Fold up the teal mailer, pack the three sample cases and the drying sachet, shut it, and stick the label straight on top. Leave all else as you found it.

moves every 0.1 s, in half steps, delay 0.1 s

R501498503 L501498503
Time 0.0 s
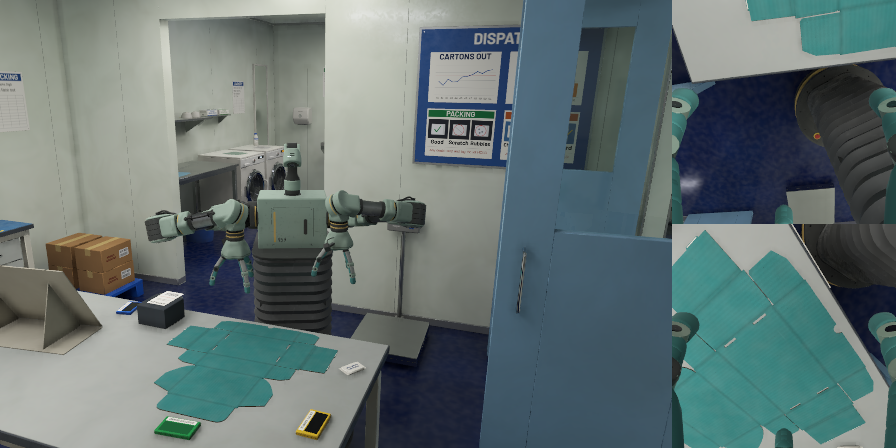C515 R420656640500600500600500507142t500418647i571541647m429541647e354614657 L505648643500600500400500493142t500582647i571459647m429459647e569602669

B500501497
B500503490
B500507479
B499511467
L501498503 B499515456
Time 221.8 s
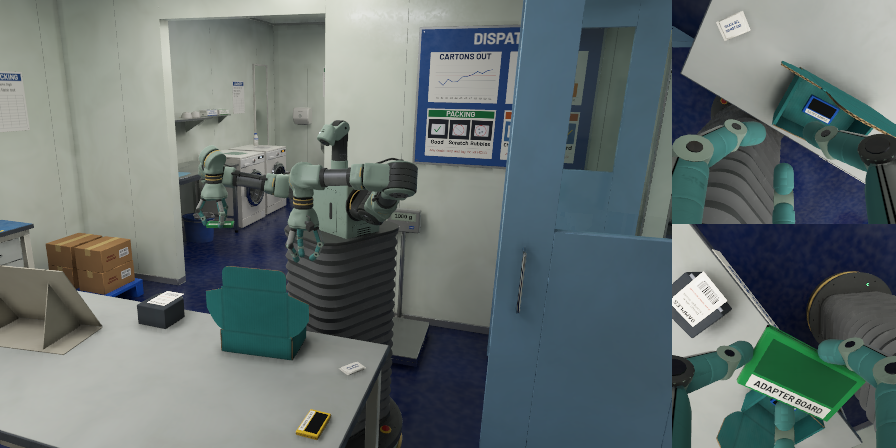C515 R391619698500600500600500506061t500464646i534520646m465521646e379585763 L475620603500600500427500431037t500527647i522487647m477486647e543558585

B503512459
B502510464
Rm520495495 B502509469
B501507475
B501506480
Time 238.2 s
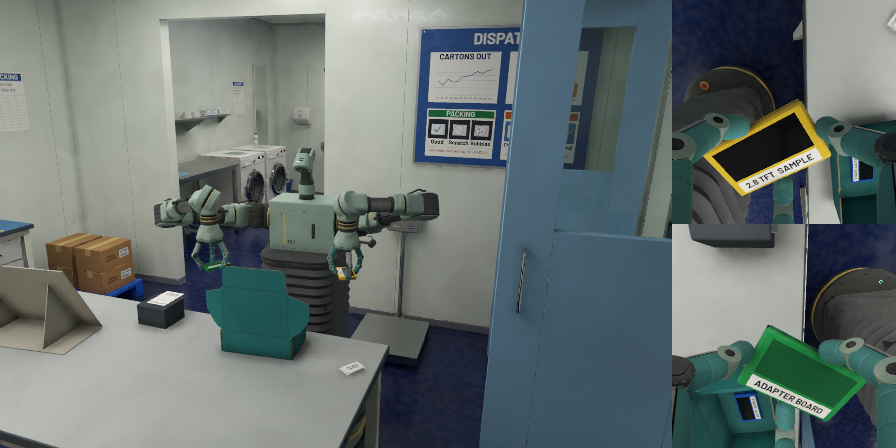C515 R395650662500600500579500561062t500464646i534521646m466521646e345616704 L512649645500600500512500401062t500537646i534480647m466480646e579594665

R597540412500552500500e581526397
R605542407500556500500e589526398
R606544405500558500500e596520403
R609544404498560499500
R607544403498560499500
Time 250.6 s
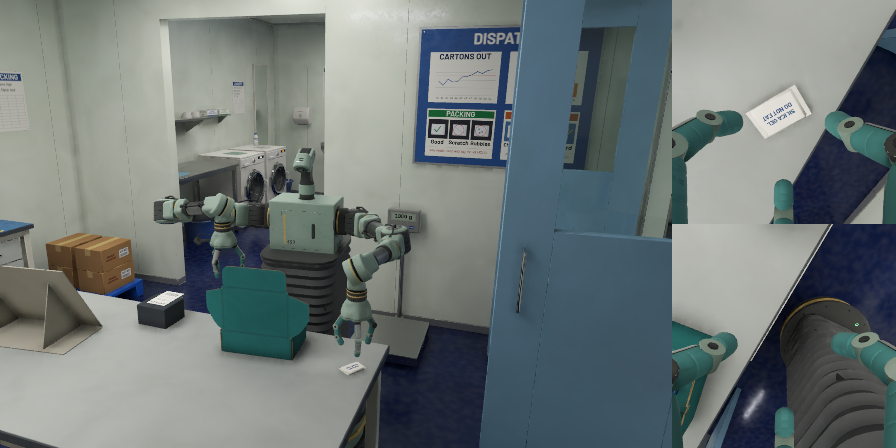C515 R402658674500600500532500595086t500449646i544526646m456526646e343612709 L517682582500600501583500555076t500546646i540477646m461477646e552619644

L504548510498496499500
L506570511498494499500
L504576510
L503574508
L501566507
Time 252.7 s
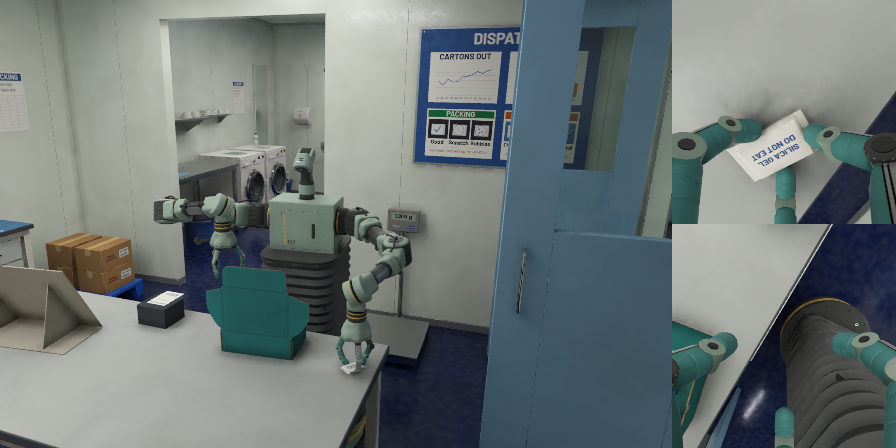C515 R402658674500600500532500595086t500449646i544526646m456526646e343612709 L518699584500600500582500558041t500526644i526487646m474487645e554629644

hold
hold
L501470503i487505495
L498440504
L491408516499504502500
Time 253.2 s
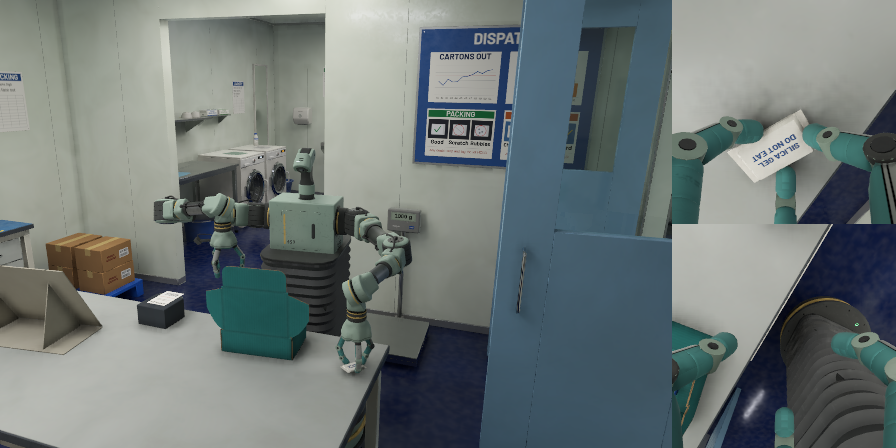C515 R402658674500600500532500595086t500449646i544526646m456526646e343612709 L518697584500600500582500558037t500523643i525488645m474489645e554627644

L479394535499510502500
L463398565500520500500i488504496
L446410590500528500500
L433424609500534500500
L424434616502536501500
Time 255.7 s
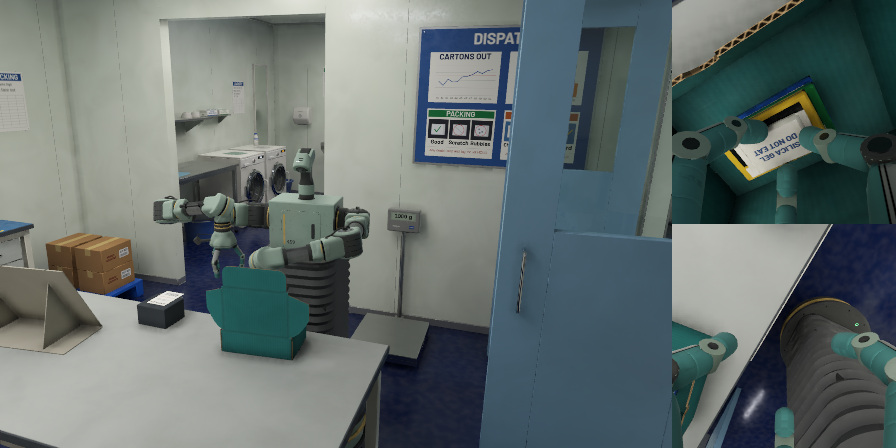C515 R402658675500600500532500595086t500449646i544526646m456526646e343612709 L446689619500600500598500479034t500522643i524490644m476490644e513621640

hold
L502498501500500500500
hold
hold
hold
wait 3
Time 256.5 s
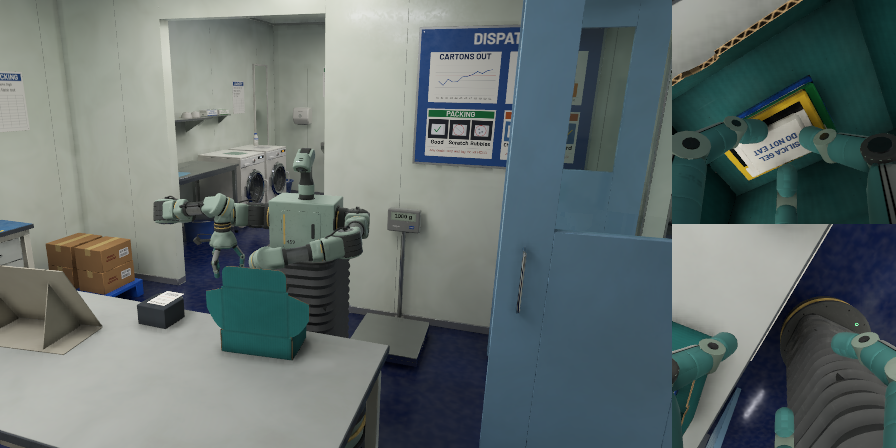C515 R402658674500600500532500595086t500449646i544526646m456526646e343612709 L445689619500600500598500479034t500522643i524490644m476490644e513621640

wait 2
Lt500501500i492501497m508501497
Lt500510502i501495500m498496500
Lt500519503i511490502m489490502
Lt500520503i514488502m486489502
Li514490502m486491502
Lt500506501i507495501m493496501
hold
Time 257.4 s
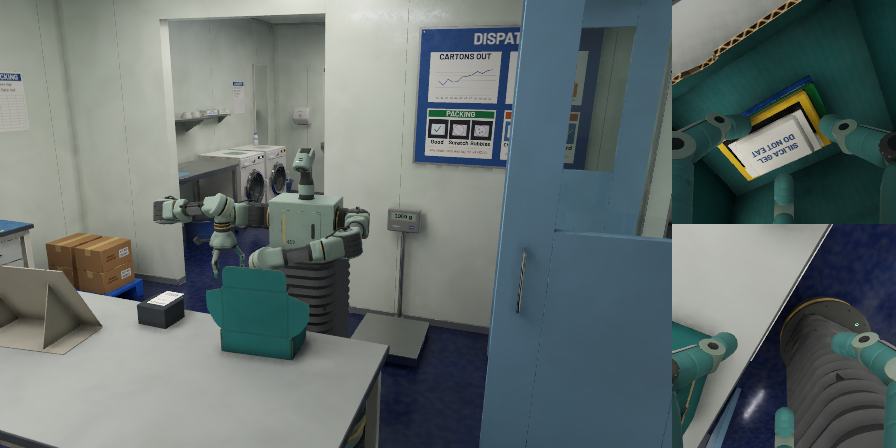C515 R402658674500600500532500595086t500449646i544526646m456526646e343612709 L446689619500600500598500479070t500543646i537479646m463479647e513621640

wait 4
L504496502
L506496502
hold
hold
hold
R503496499t500501500i499499500m501499500 L504494502t500501500m499499500
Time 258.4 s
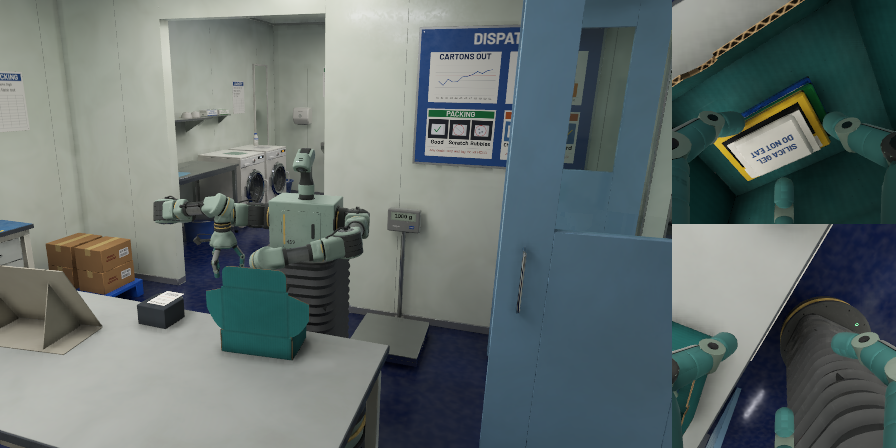C515 R402658674500600500532500595086t500449646i544526646m456526646e343612709 L446689619500600500598500479073t500544647i538478647m462478647e513621640

R497492492494496498500t500505500i496497500m504497500 L505472504
R492486482490490494500 L508444508500502500500
R486480471480482490500t500501500i500499500m500499500 L513408510498508499500
R481474462475476487500t500506499i492495499m508495499 L523386512493518501500
R477470451469472485500t500501500i498499500m502499500 L544384508481540503500
R471466445464468483500t500506500i492496499m508496499 L567396500472560506500
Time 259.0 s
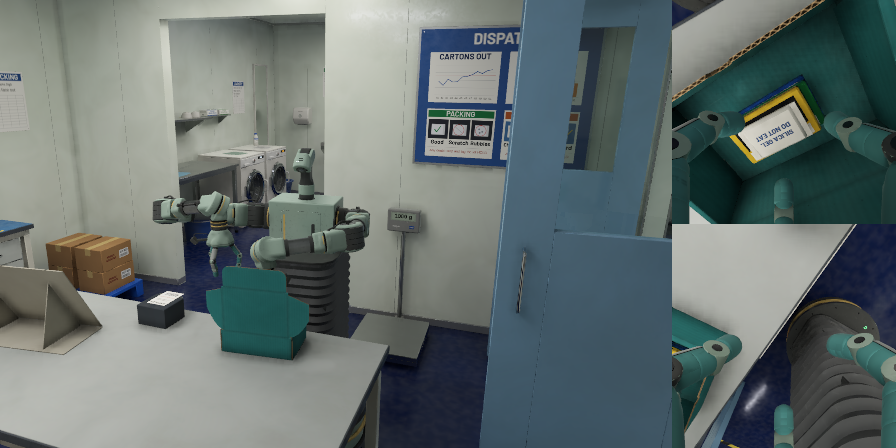C515 R400656669506599491523507597073t500455646i539522646m461522646e340613714 L448676620500600498597500474074t500545647i538478647m461477647e517610641

R469464438462466482500t500499501i501501501m499501501 L586416492465578507500
R468462435460464481500 L592434486460586507500
R467462434459464483500 L595444485458590507500
R467462434457464482500i502501500m498501500 L595450485458590507500
R466462436458464481500 L595452485458590507500
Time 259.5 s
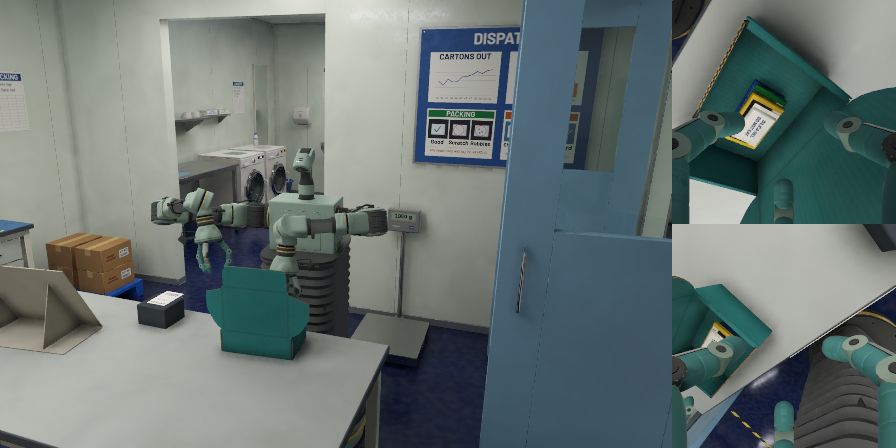C515 R394649657522593471504529596072t500456647i538522647m462522647e335618722 L463662617489597477572492431074t500545647i538478647m461477647e541602644

R467462434458464481500 L596452483458590508500
R467462434458464481500 L596454483458590508500
R467464432460466481500 L598452482458590508500
R471468428464468483500 L598454482458590508500
R477472425467472484500 L596454481456590508500
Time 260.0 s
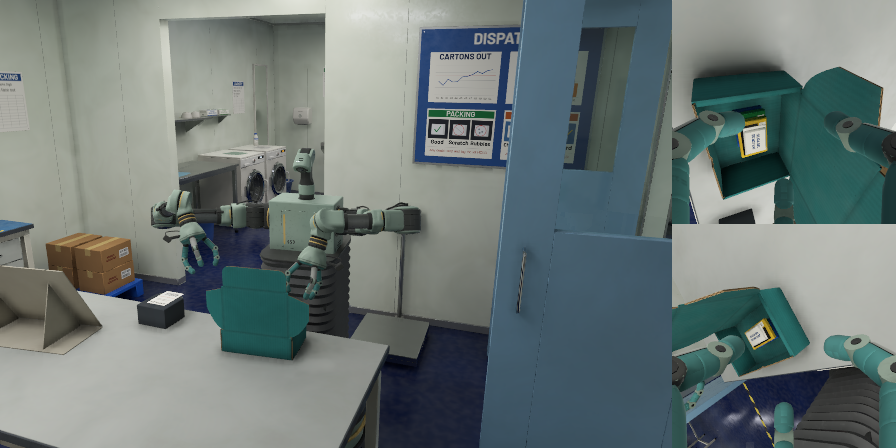C515 R389642644542579456487553584074t500455647i539522647m461522647e333623727 L479653613466587465524472407074t500545647i538478647m461477647e570605654

R484478422472476489500 L597454479456590508500
R492484419478482491500 L595454479456590508500
R500490420 L592454475458588508500
R509496421 L585456472459586509500
R512498423496498498500 L557460450462578508500
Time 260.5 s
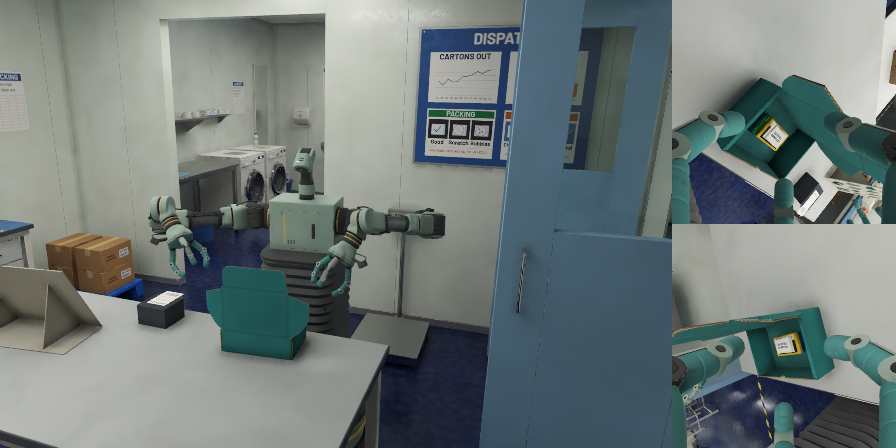C515 R387639627554569451481566572074t500455647i539523647m461522647e336626718 L498644609440575471470445422074t500545647i538478647m461477647e589613667

R515500422 L524468426466568508500
R513500425 L481478404476548505500e434500440
R511502431 L448490396486530503500e406494423
R510502444 L434496403e399488424
R508500456 L436500419496504500500
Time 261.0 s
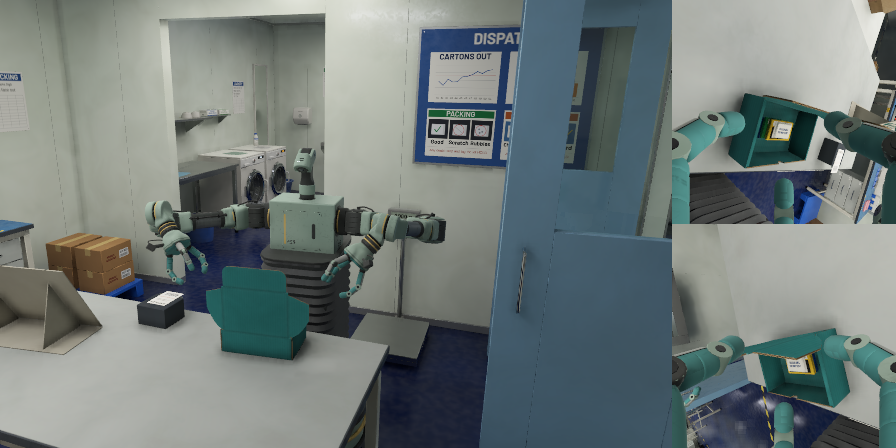C515 R389640614554568451481567572074t500455647i539523647m461523647e343625706 L498640594430569481451434443074t500545647i538478647m461477647e580614659

R507498473 L455500447
hold
hold
hold
hold
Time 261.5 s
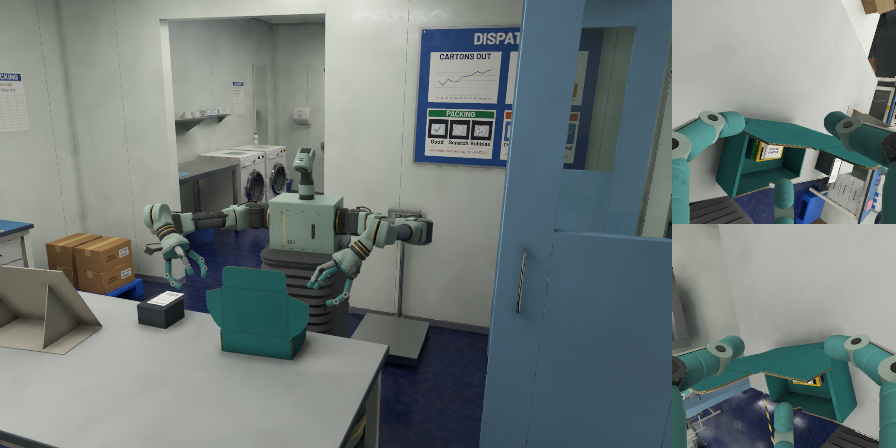C515 R390640609554568451481567572074t500455647i539523647m461523647e345625703 L491640585430569480450433444074t500545647i538478647m461477647e573613654

L499498502
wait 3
R498496504 L498496504
hold
hold
R498498504
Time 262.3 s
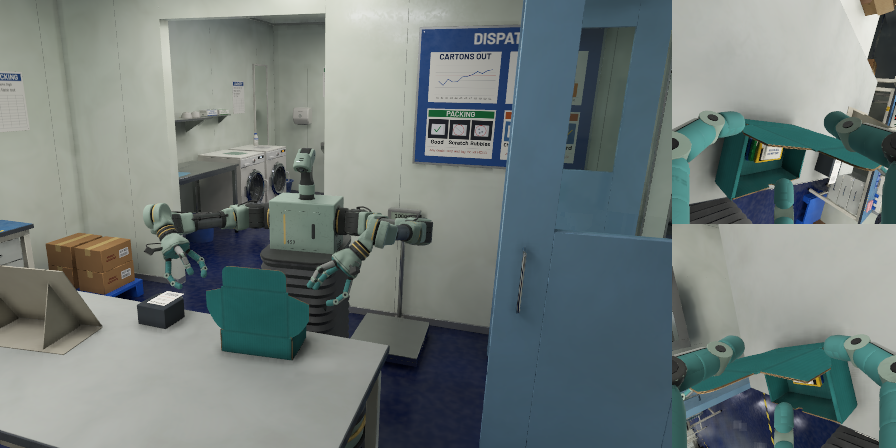C515 R390640609554568451481567572074t500455647i539523647m461523647e345625703 L490640585430569480450433444074t500545647i538478647m461477647e572613654

hold
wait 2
R520506498 L479504509
R539514494 L458512513
R558522489 L436520519
R566526486 L427524520
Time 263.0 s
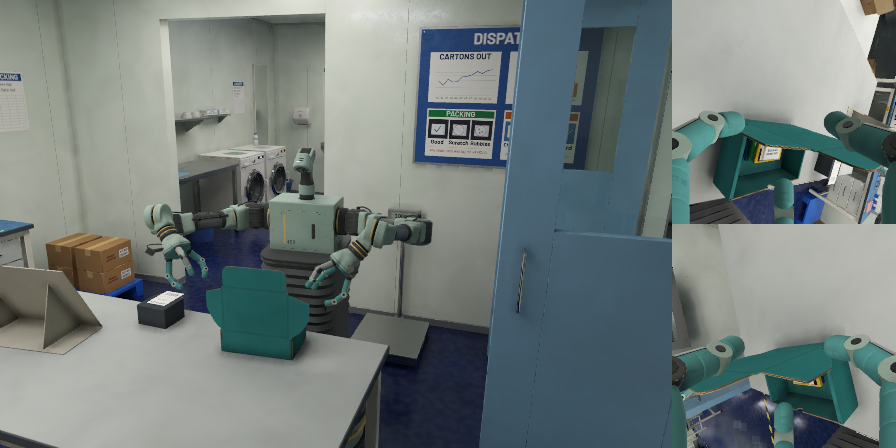C515 R393641608554568451481567572074t500455647i539523647m461523647e346626702 L487641586430569480450433444074t500545647i538478647m461477647e571614653

R571528486 L424526521
R571528486 L426526522
R570526488 L428526522
R561524488502502501500 L435522521500498500500
R545518495512516503500 L454518518509484493500
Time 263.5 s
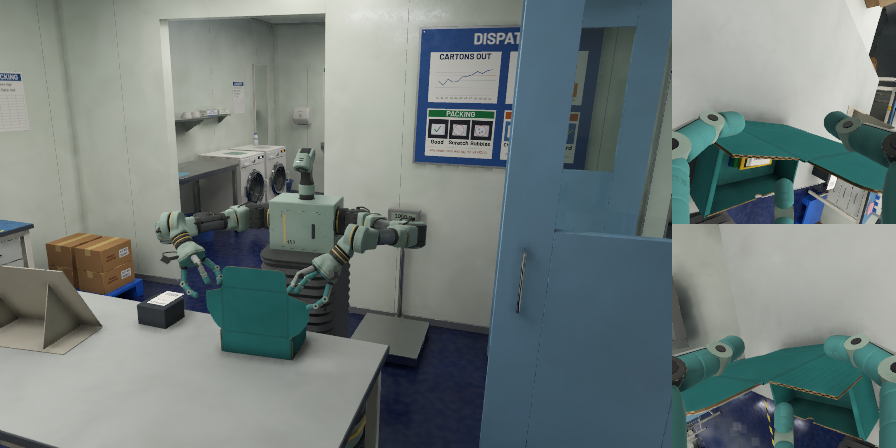C515 R407647605554568451481567572074t500455647i539523647m461523647e350629697 L472647590430569480450433444074t500545647i538478647m461477647e565615649

R524510499524532504500 L478510512521468487500
R508502506535546504500 L494504508530454480500
R501500509540552502500 L503498508535448478500
R497498512541556500500 L507500509538444481500
R499500513542558498500 L506500511537442483500
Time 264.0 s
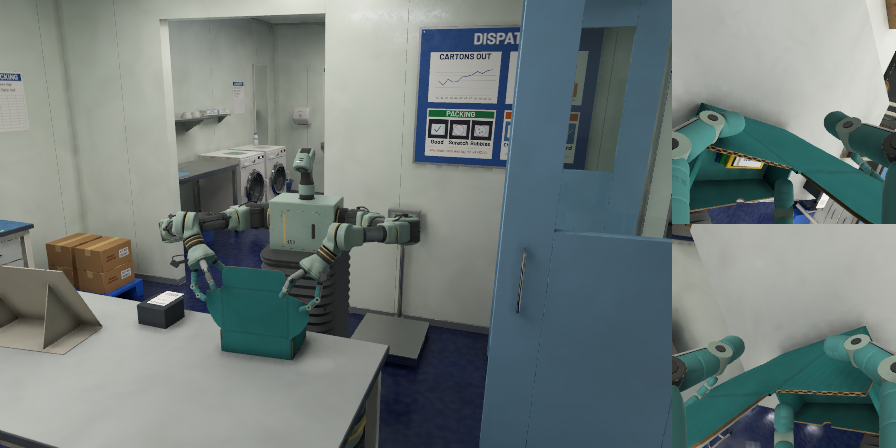C515 R409649605542578453497553585074t500455647i539523647m461523647e354623693 L470649591442578477459447425074t500545647i539478647m461477647e559608648

R501502513541558495500 L505502513538440487500e460456497
R507502516537560494500 L501502518535440488500i500499500e460460497
R515504521532562496500 L496504524531438489500
R522506524524564499500 L491504533522436489500m500501500
R530504527507564503500 L486502540508436492500m500502500
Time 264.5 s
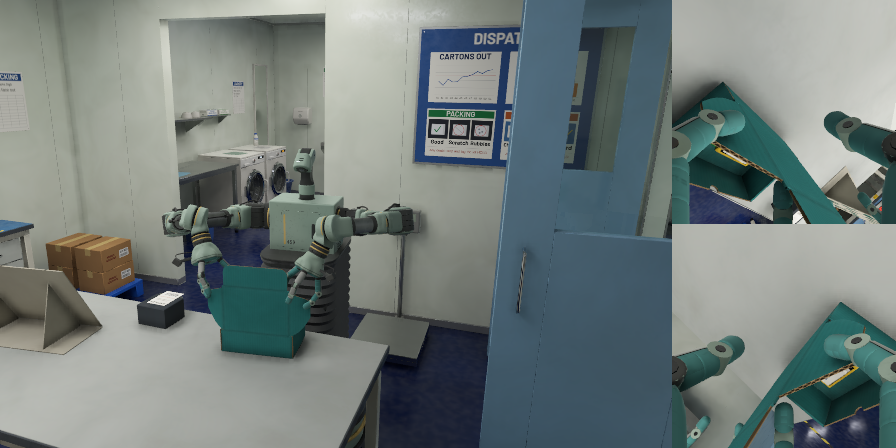C515 R409650608528588460533530589074t500455647i540522647m461523647e358618689 L471651593457587477489470405075t500545647i540479647m461476647e553600648

R533500529492564508500i498501500 L483500541489436495500m500503500
R538498529478562512500i497501500 L478498543477436499500
R544496529472562515500i496502500 L471496544467438502500i496498500
R554498527468554515500i496502500 L463498548464444503500i496498499m499502499
R560498523469546513500i496502500 L457498547464454503500i495498499
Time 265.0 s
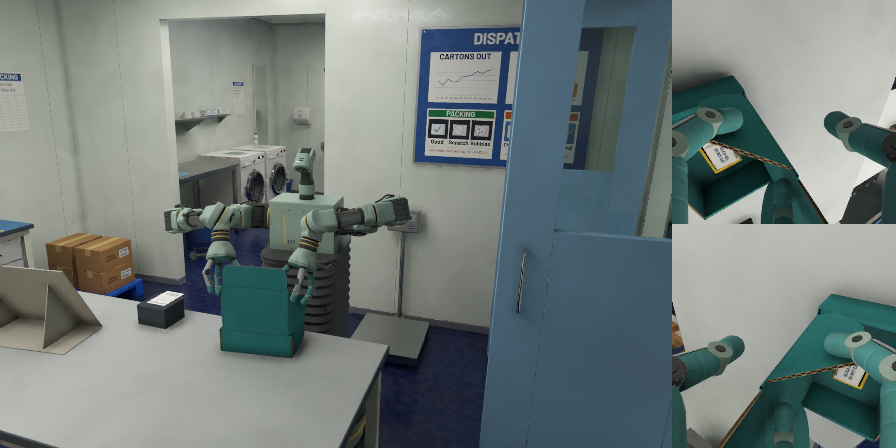C515 R415651612504585448564538567074t500455647i541521647m461522647e361614687 L468651600474586455527462411075t500545647i541478647m462477647e549593649

R548498515475530509500i496503500 L463498537472468504500m499502500
R528498510487514505500 L478498521486486503500
R490498498505492498500i496504500 L507496494506508500500m498501501
R459496490522470489500 L529494471524530499500i497497500
R440492482533452483500 L542492457538548498500
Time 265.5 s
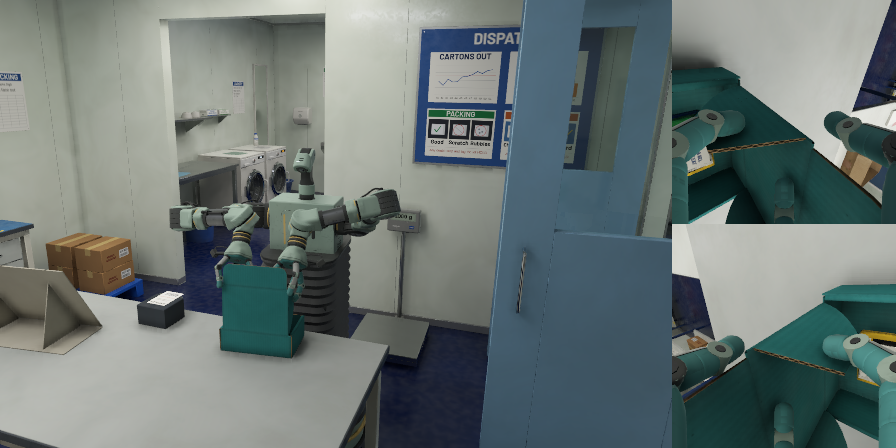C515 R420651614492580440570547554073t500455647i538523647m461522647e364613685 L464651604480580443538453421074t500545647i539478646m461479647e545590649

R439488479536438480500 L542486455541562500500m499500500
R439472486532438481500i499500500 L547474459538562503500m500499500
R435458495525444482500 L556458465531556504500
R431450504506448490500i501499500 L564452470510554506500i501501501m501499500
R428452507486446497500i502498500 L565454473489556511500i502502501
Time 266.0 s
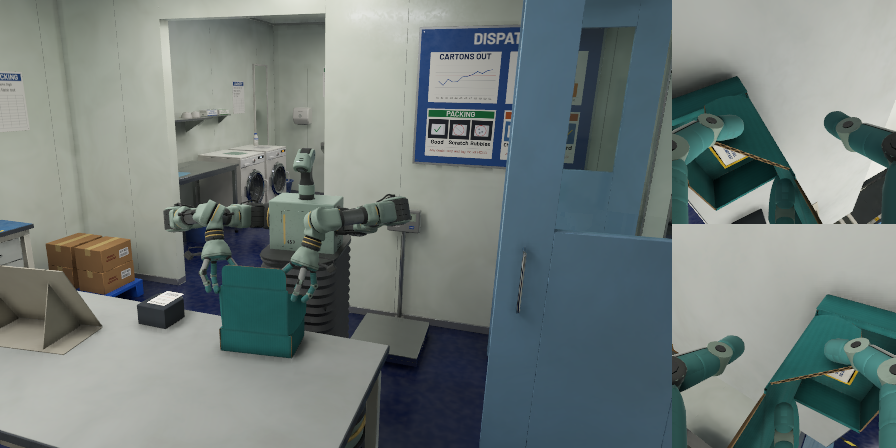C515 R409648611519590461549526583073t500455647i537525647m461522647e357613691 L473648596466590474507474404074t500545647i537476646m460478647e554596650

R431464504467440502500 L563464474470562516500
R435474499455434503500 L555474473460566518500
R441482495451428504500 L552482469455570520500
R442484493448426505500 L546486467453572520500
R443486492446426504500 L547486465450574521500
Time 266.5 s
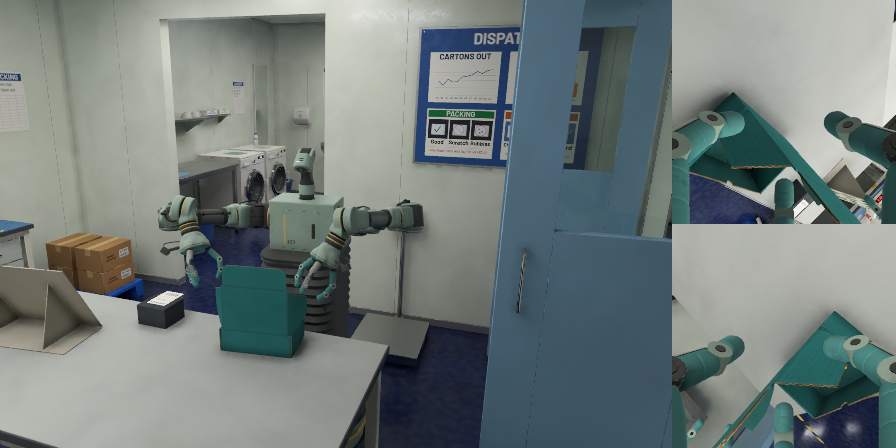C515 R397642611537581454513544589073t500455647i538523647m461522647e348618700 L483642591447581476472456415074t500545647i539477647m461478647e567604653

R447486493448430505500 L543486468450572521500
R458488496460446503500 L535488478461554516500
R475492498 L521492487
R489496500487484501500
hold
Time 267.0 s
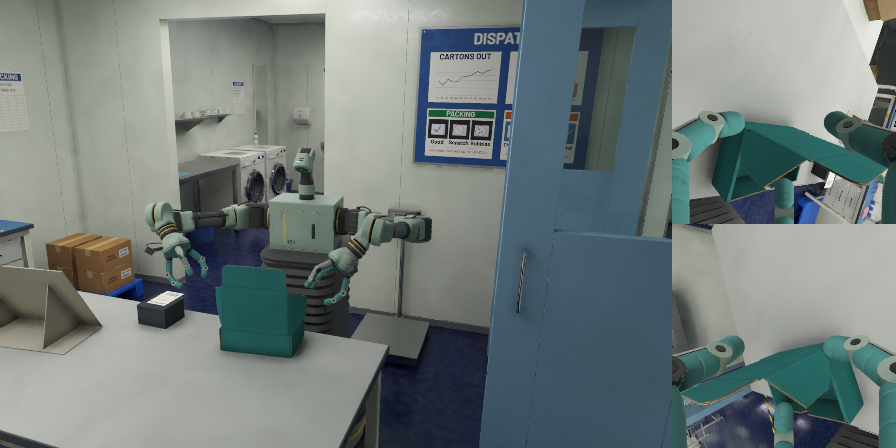C515 R389640609553569451481566573074t500455647i538523647m461522647e345623704 L489640586430569480451434443074t500545647i539477647m461478647e572612654

L501496503
L500496504500502500500
hold
hold
L499498502
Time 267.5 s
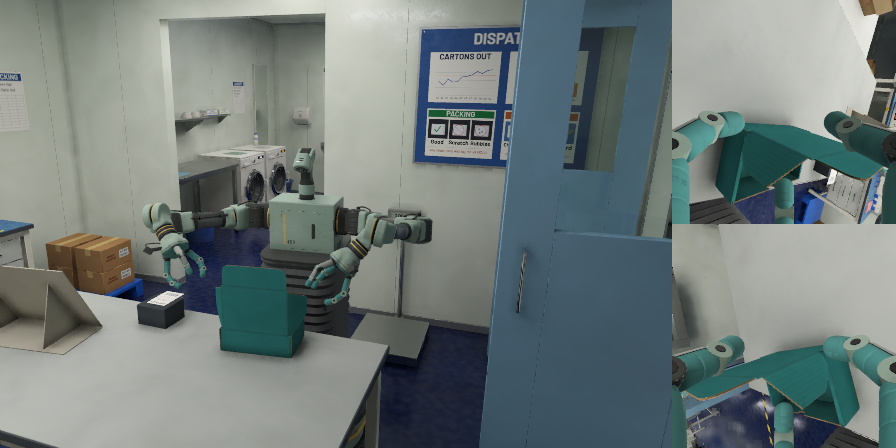C515 R389640609554568451480567571074t500455647i538523647m461522647e345624704 L489640586430568480450433445074t500545647i539477647m461478647e572612654

hold
R503494503500502500500 L500498504498502499500
R522480500495518507500 L507502520482516501500
R545462497490540513500 L512506539461536501500
R571442495482560523500e512464487 L520510556445552501500
R592428492478574528500e532444464 L523512564436560502500
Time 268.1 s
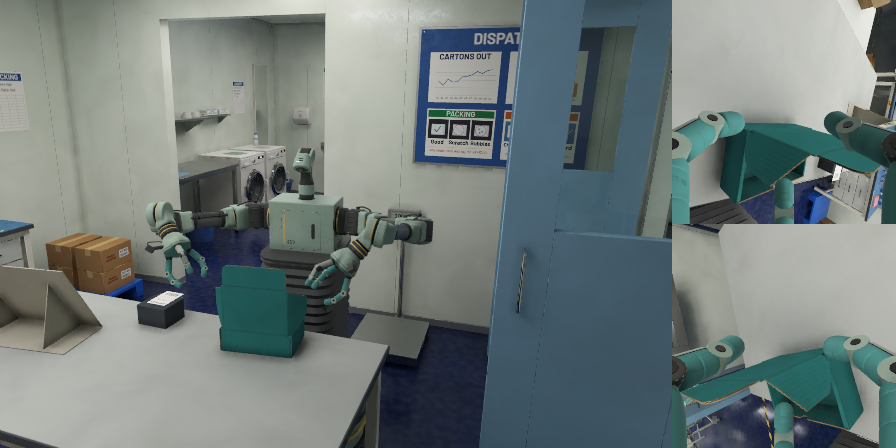C515 R392638608546569444485568572074t500455647i538523647m461522647e344621704 L490640588428566480446428457074t500545647i539477647m461478647e577615656

R607418488473582530500 L525512566434562503500
R616414481471588529500 L524514568430564501500
R626420472470580525500 L522514567430566501500
R636434463475566520500e654378399 L521512565432564502500
R641454457482544512500e663386414 L517508553447552502500
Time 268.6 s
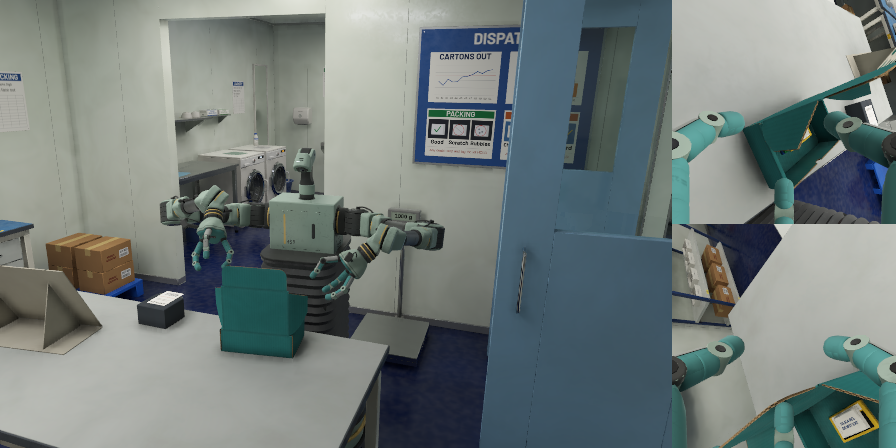C515 R411624605498563422507578563074t500455647i538523647m461523647e361603690 L494643601420558484440421515074t500545647i539477647m461478647e587622664

R642472450e661402430 L510504534
R626490457
R606504468e611464457 L498498510494506500500
R575518492497502501500e573480474 L496496505
R546528515497500501500e539486488
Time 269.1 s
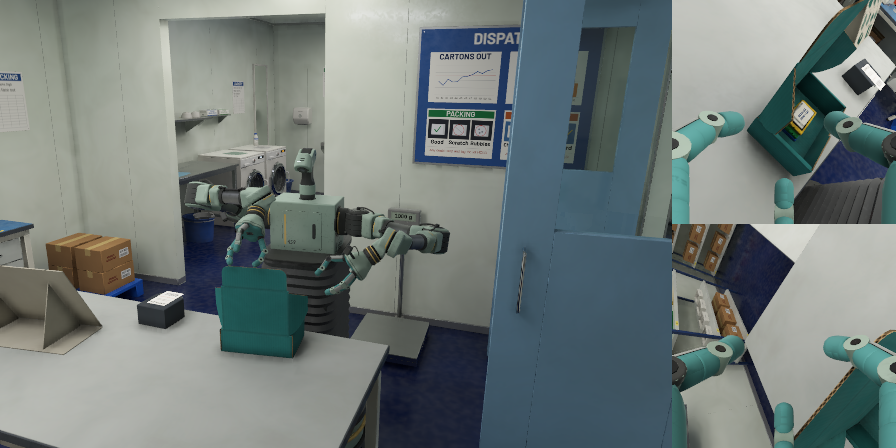C515 R435620596483558420512581557074t500455647i538523647m461522647e386590680 L496644606417555488446426540074t500545647i539477647m461478647e589624666

R525528539495500502500
R517522554491500501500e499486508
R513518564490500502500e498476514
R512518565488500502500e500472515
R512520565488500502500i500505500m499504500e504468517
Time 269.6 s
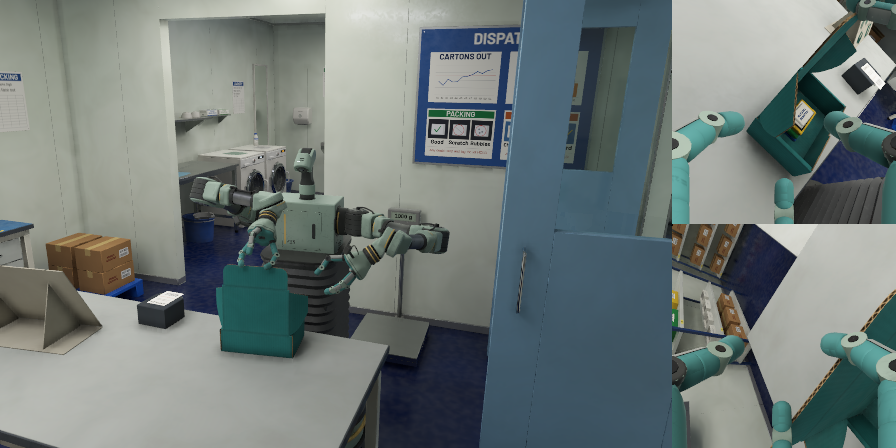C515 R441624603483553417511585552071t500455647i540518646m462519646e387585682 L495644606417555488446426540074t500545647i539477647m461478647e589624666

R513520564488500502500m498506501e510464517
R511526563m498507501e514468514
R512534559495500502500i499507501m497508501e520472510
R510544554m496509501e524478505
R509556547i499508501m496510501e525488497
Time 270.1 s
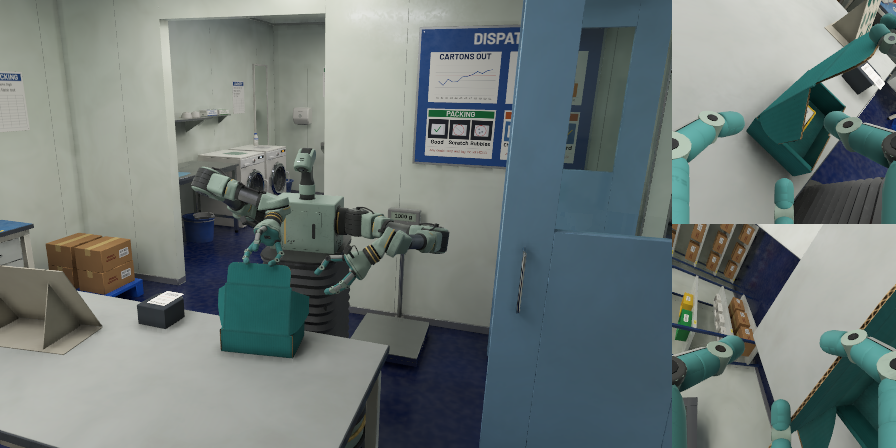C515 R443626616482547414510588546070t500455647i541517646m464517646e389577685 L495644606417555488446426540074t500545647i539477647m461478647e589624666

R507566540509500499500i499509501m495511501
R506570533519500497500i498509501m495512501
R502566527540500493500i498508500m496509500
R500562526564502487500
R501556520583502482500
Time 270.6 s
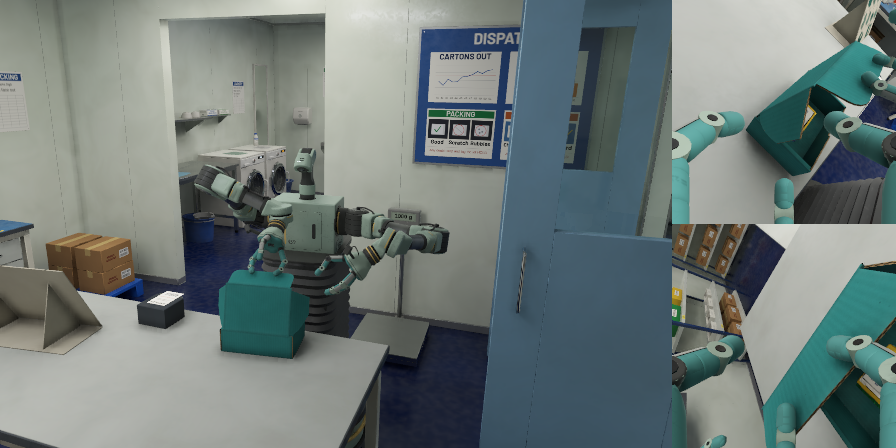C515 R445637622483557419511582555076t500455647i539526647m461526647e390580684 L495644605417555488446426540074t500545647i539477647m461478647e589624665

R501554513595500479500i499502500m498504500
R501554503602498477500m499503500
R498556495603498475500i500501500
R500544494585498479500i501497500m500503500
R502528496i501495500m500502500
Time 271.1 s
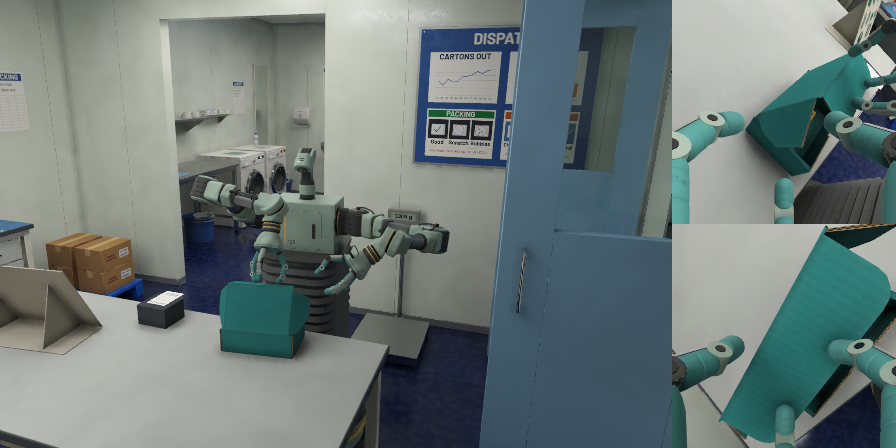C515 R444649624491594467520534592077t500455647i538528647m459526647e389589679 L495644606417555488445426540074t500545647i539477647m461478647e589624666

R502512501527498492500m501501500
Rm500499500
hold
Ri500499500m499498500
Rt500504499i496497499m503495500
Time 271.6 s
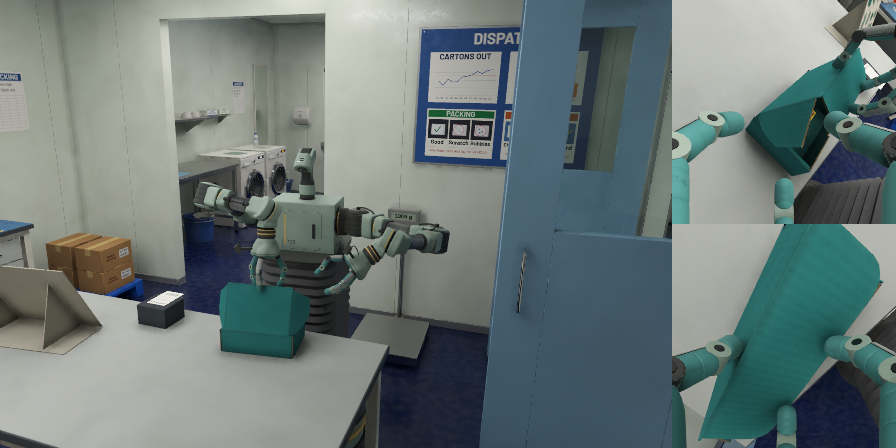C515 R445651624496599484520517596077t500454647i539523647m460526646e391591677 L496644606417555488446426540074t500545647i539477647m461478647e589624666

Rt500508499i491494499m508493499
Rt500509499m509492499
Rm507494499 L497498503
Rt500506499i498498500m502497500
Rt500504499i501500500m499499500
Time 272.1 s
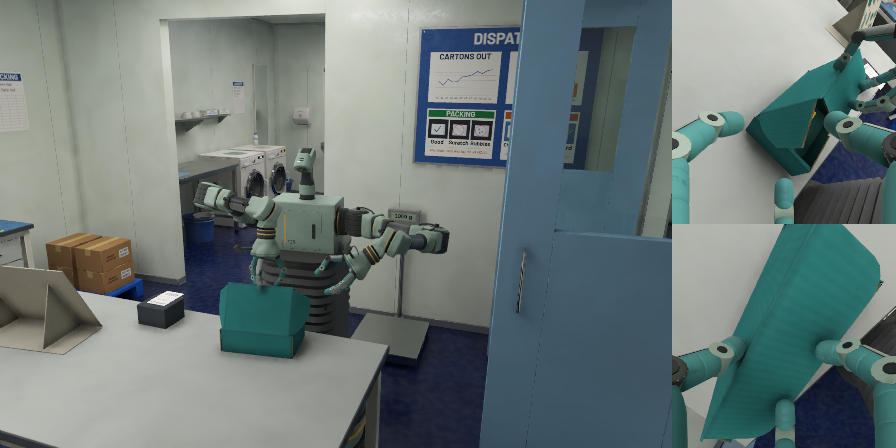C515 R445651624496599484520517596064t500457646i532519646m466521646e391591677 L495644606417555488446426540074t500545647i539477647m461478647e589624666

Rt500503499m497500500
Rt500502500i503501500m497501501
Rm496501501
Rt500502500
R499504502t500504499i499499500m499499500
R498512499t500510498i491495498m507495499
R498520495t500516496i484490495m514490496
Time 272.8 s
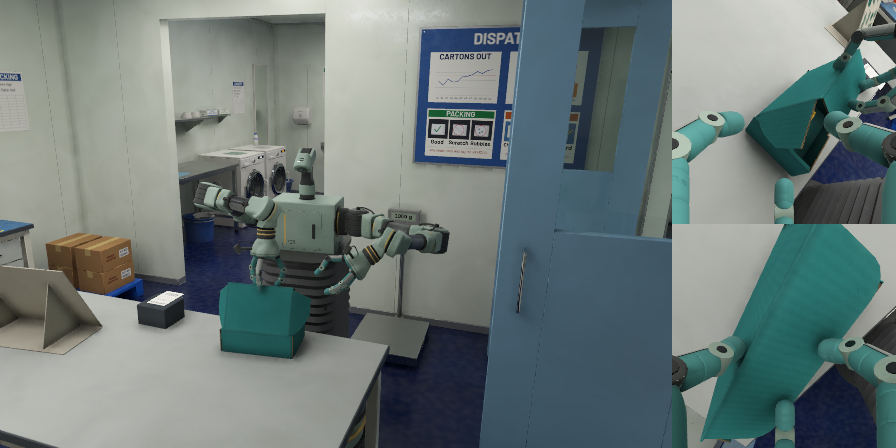C515 R445651624496599483520517596066t500457646i534520646m465521646e391591677 L495644606417555488446426540074t500545647i539477647m461478647e589624666

R498528490t500518496i482489494m517489495
R496532488t500516497i486492496m515490496
R495536487t500510499i497498500m504496500
R495534487t500504500i504501503m496500502
R495528491t500501501i508503504m492503503
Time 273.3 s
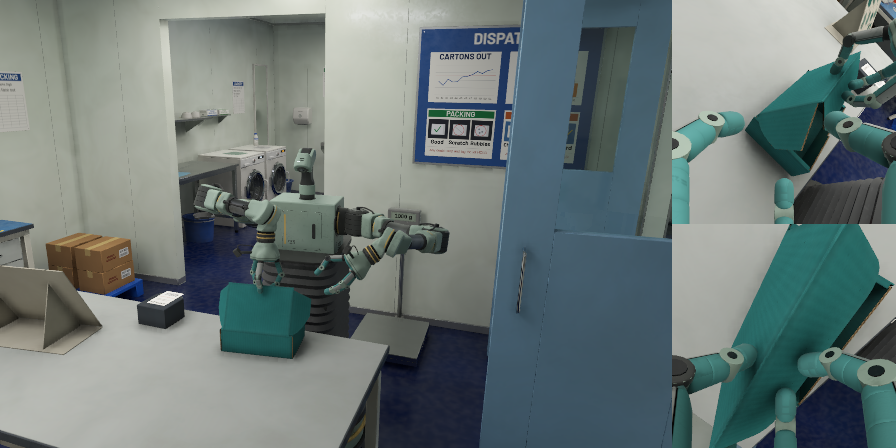C515 R445655621496598483520518596034t500468645i517511641m481513642e392594676 L495644606417555488446426540074t500545647i539477647m461478647e589624666

Rt500499501i510504504m490504503
Rt500499501i508503503m492503503
Ri507502502m494502502
Rt500500501m495501501
Ri504501501
